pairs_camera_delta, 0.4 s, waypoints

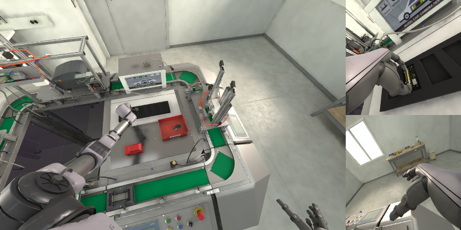R 471 344 478, 15 -47 87, 99 12 -10, 96, tips 15 -12 123, 26 105 124, 5 106 125, -16 106 122, -40 102 103. L -342 -24 1021, 0 48 88, 36 82 -44, 29, tips 14 -15 124, 23 -75 125, 5 -44 70, -11 -40 62, -27 -38 56. Base. Head 36 60. Camera 885, 0 -50 -87

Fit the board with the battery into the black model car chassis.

R: position x=+0 y=+0 z=+0 | L: position x=+0 y=-4 z=-7 rotation rx=-0.1 ry=+0.0 rz=+0.0 grip=-15 thumb thumb_x=+2 thumb_y=-14 thumb_z=-2 index index_x=-1 index_y=+15 index_z=-3 middle middle_x=+0 middle_y=+0 middle_z=-4 ring ring_x=+0 ring_y=-1 ring_z=-4 little little_x=+0 little_y=-1 little_z=-3 | base forward=+0 left=+0 turn_left=+0.0
